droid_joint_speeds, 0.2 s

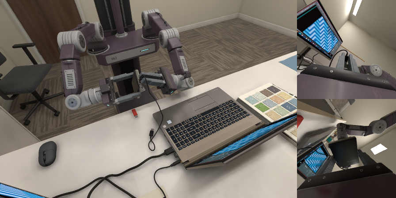R joints 21 70 71 88 102 65, 549 -98 151, 20 97 13, -90 13 42, 84. L joints -4 86 46 123 102 -107, 593 -71 205, 14 -84 53, -93 7 36, 14. Torso joints 498. Camera 1038 -205 555, -67 22 -71, 38 92 -8

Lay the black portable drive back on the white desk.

[0.00, 0.00, 0.00, 0.00, 0.00, 0.00, 0.33, 0.02, -0.08, 0.11, -0.08, -0.02, 0.03, 1.00, 0.000]
